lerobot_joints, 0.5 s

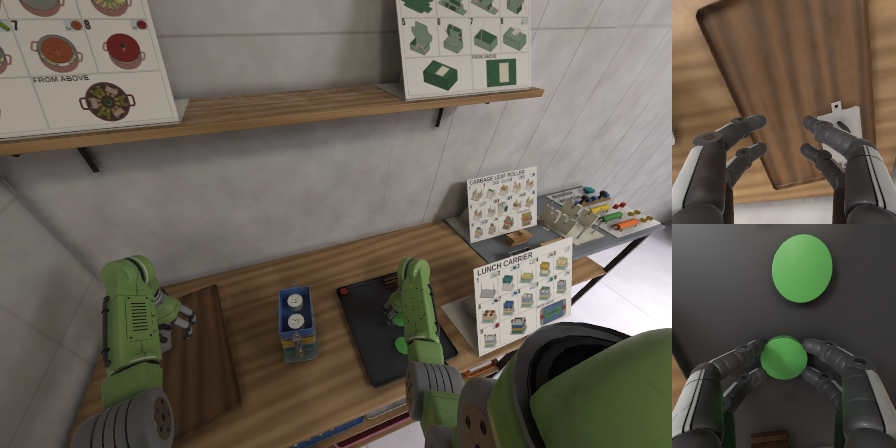R joints 26 2 35 57 142 115 36, 478 -390 869, 0 0 -100, 17 99 0, 41, tips 19 -28 147, 18 29 147, -18 28 147, -18 -29 147. L joints 10 14 50 39 134 129 24, 589 289 1000, 0 0 -100, 15 99 0, 40, tips 18 28 146, 18 -28 146, -18 -28 147, -18 28 147. Torso joints 836. Base. Camera 115 -28 1692, 72 -25 -65, -32 -95 0
{"right_j1.pos": 26.0, "right_j2.pos": 1.6, "right_j3.pos": 34.5, "right_j4.pos": 57.4, "right_j5.pos": 142.1, "right_j6.pos": 114.5, "right_j7.pos": 35.7, "right_grip.pos": 32, "right_thumb_x.pos": 18.6, "right_thumb_y.pos": -28.3, "right_thumb_z.pos": 146.7, "right_index_x.pos": 18.4, "right_index_y.pos": 28.7, "right_index_z.pos": 146.7, "right_middle_x.pos": -18.4, "right_middle_y.pos": 28.4, "right_middle_z.pos": 146.9, "right_ring_x.pos": -18.4, "right_ring_y.pos": -28.5, "right_ring_z.pos": 147.0, "left_j1.pos": 10.3, "left_j2.pos": 14.4, "left_j3.pos": 50.0, "left_j4.pos": 38.8, "left_j5.pos": 133.5, "left_j6.pos": 129.4, "left_j7.pos": 24.2, "left_grip.pos": 31, "left_thumb_x.pos": 18.4, "left_thumb_y.pos": 28.1, "left_thumb_z.pos": 146.4, "left_index_x.pos": 18.4, "left_index_y.pos": -27.6, "left_index_z.pos": 146.5, "left_middle_x.pos": -18.4, "left_middle_y.pos": -27.7, "left_middle_z.pos": 146.6, "left_ring_x.pos": -18.4, "left_ring_y.pos": 27.9, "left_ring_z.pos": 146.5, "t1.pos": 835.5, "forward.pos": 0.0, "left.pos": 0.0, "turn_left.pos": 0.0}

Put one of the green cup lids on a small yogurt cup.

{"right_j1.pos": 25.7, "right_j2.pos": -0.6, "right_j3.pos": 39.7, "right_j4.pos": 59.3, "right_j5.pos": 138.0, "right_j6.pos": 121.8, "right_j7.pos": 31.9, "right_grip.pos": 18, "right_thumb_x.pos": 18.6, "right_thumb_y.pos": -18.7, "right_thumb_z.pos": 144.6, "right_index_x.pos": 18.4, "right_index_y.pos": 16.6, "right_index_z.pos": 143.7, "right_middle_x.pos": -18.4, "right_middle_y.pos": 16.4, "right_middle_z.pos": 143.9, "right_ring_x.pos": -18.4, "right_ring_y.pos": -16.5, "right_ring_z.pos": 144.0, "left_j1.pos": 10.3, "left_j2.pos": 14.3, "left_j3.pos": 50.1, "left_j4.pos": 38.8, "left_j5.pos": 133.5, "left_j6.pos": 129.5, "left_j7.pos": 24.1, "left_grip.pos": 32, "left_thumb_x.pos": 18.4, "left_thumb_y.pos": 28.3, "left_thumb_z.pos": 146.4, "left_index_x.pos": 18.4, "left_index_y.pos": -27.9, "left_index_z.pos": 146.6, "left_middle_x.pos": -18.4, "left_middle_y.pos": -28.0, "left_middle_z.pos": 146.7, "left_ring_x.pos": -18.4, "left_ring_y.pos": 28.4, "left_ring_z.pos": 146.7, "t1.pos": 835.6, "forward.pos": -0.1, "left.pos": 0.0, "turn_left.pos": 0.0}
